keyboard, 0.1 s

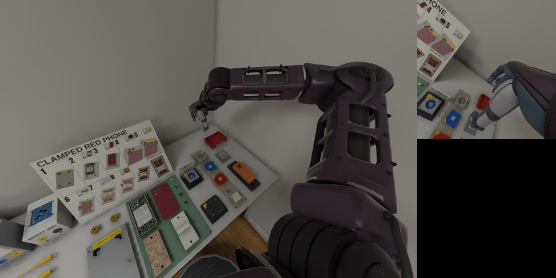R -35 319 404, 0 100 -1, -55 1 84, 41, tips 13 1 101, 13 74 99, 5 36 62, -8 34 56, -18 33 51. Base. Head -28 44. Camera 657, 0 70 72, 100 0 0

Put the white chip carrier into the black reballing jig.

> d2 f15 w5 k1 q4 x13 thumb 0 3 2 index 0 -3 1 middle 0 -1 -1
